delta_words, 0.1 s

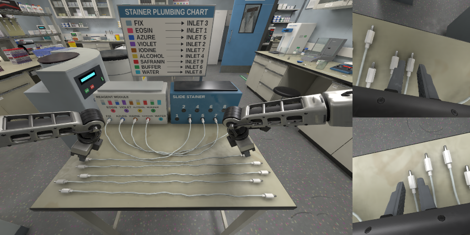R 293 425 324, 50 87 2, 4 0 -100, 23. L -375 425 303, -50 87 -1, -2 0 100, 23. Base. Head 0 37. Camera 463, 0 60 80, 100 0 0

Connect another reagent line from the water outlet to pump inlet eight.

R right 4 down 15 tipaway 0 L left 3 down 15 tipaway 0 B500500500 E500500
